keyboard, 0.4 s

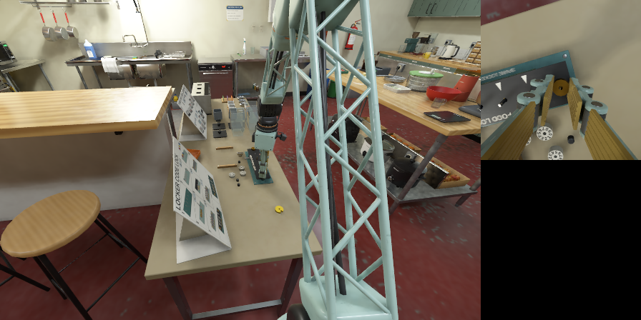R 114 621 755, 0 100 0, -27 0 -96, 24. Base. Head -31 36. Camera 680, 0 59 81, 100 0 0

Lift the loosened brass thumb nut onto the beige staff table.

> q36 x24
